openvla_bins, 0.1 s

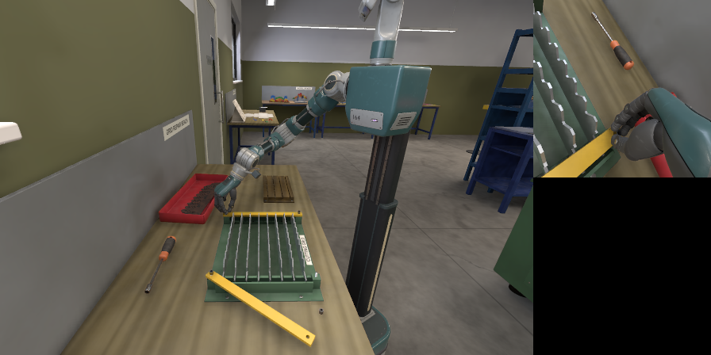R -160 130 978, -3 92 39, -84 19 -50, 2, tips 15 36 124, 24 53 125, 6 54 126, -10 40 66, -21 39 59. Base. Camera 553, 2 -93 -38

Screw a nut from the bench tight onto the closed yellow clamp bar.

128 128 128 129 149 138 0 128 127 128 128 128 128 128 128 128 128 128 128 128 128 128 128 128 128
